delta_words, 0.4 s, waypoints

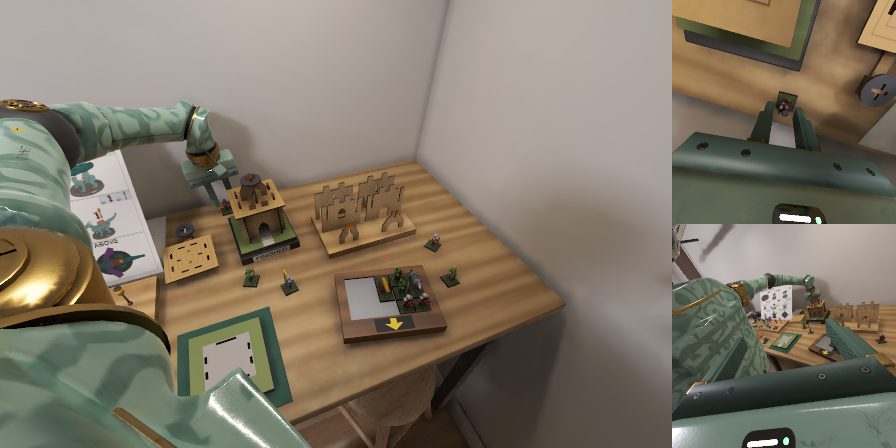R 291 185 47, -86 7 51, 51 12 85, 110. L -286 491 601, 5 100 5, -90 7 -43, 27. Base. Head 41 44. Camera 1383, 0 69 72, 100 0 0

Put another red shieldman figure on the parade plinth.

R right 0 tipaway 0 L down 8 away 1 tipaway 0 B500500500
